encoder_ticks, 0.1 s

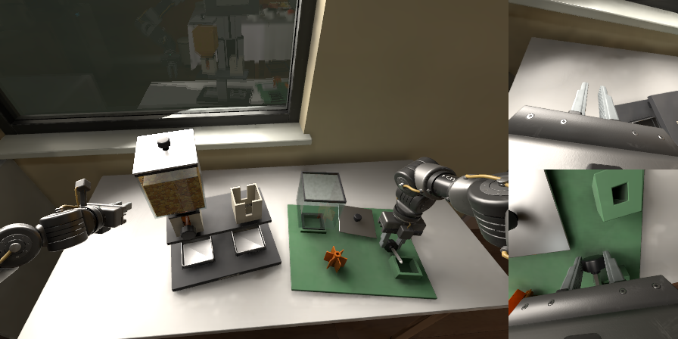R joints 76 23 -124 41 -60 23 -64, 585 -391 34, -14 0 -99, -1 -100 0, 37. L joints 5 57 -17 112 -26 -41 -105, 553 440 171, 79 0 -62, 0 -100 0, 20. Torso joints 787. Base. Camera 132 8 757, 72 7 -69, 9 -100 0
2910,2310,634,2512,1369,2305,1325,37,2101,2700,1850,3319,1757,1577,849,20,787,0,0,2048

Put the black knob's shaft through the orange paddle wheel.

2932,2330,647,2557,1355,2284,1335,0,2100,2701,1850,3320,1757,1576,850,20,787,0,0,2048
